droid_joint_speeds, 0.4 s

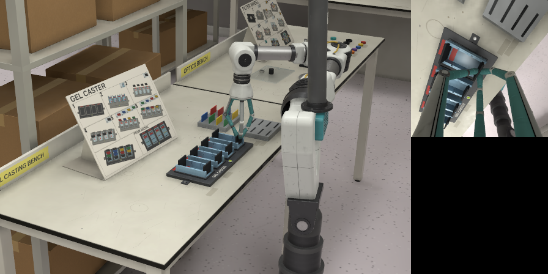R joints 79 102 -69 127 -82 93 39, 297 -395 957, -1 3 -100, -98 21 1, 0, tips 0 -9 198, 4 3 198, -3 3 199. Torso joints 311. Base. Camera -172 1802 1953, 24 -88 -41, -96 -27 1

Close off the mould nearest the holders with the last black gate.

[-0.02, 0.00, -0.01, 0.01, -0.02, -0.02, 0.01, 0.77, 0.000, 0.000, 0.000, 0.000, 0.000, 0.000, 0.000, 0.000, 0.000, 0.000, 0.000, 0.000, 0.000]
